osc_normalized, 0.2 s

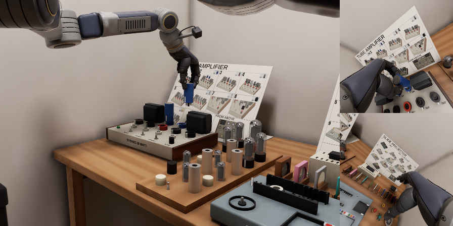R 481 -313 332, 0 0 -100, 100 0 0, 96, tips 15 -12 123, 21 106 124, 4 106 125, -13 107 122, -28 104 102. L 670 332 204, 0 0 -100, -99 -10 1, 27, tips 15 -25 124, 24 -67 125, 6 -67 125, -10 -42 56, -22 -42 51. Base. Camera -147 -355 342, 71 67 -22, 69 -73 0

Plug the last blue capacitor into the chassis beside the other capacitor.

[0.000, 0.000, 0.000, 0.000, 0.000, 0.000, -1.00, 0.000, 0.000, 0.000, 0.000, 0.000, 0.000, 0.000, 0.000, 0.000, 0.000, 0.000, 0.000, 0.000, 0.000, 0.000, 0.023, 0.145, -0.142, 0.004, -0.008, 0.108, 0.74, 0.000, 0.000, 0.000, 0.000, 0.000, 0.000, 0.000, 0.000, 0.000, 0.000, 0.000, 0.000, 0.000, 0.000, 0.000, 0.000, 0.000, 0.000]
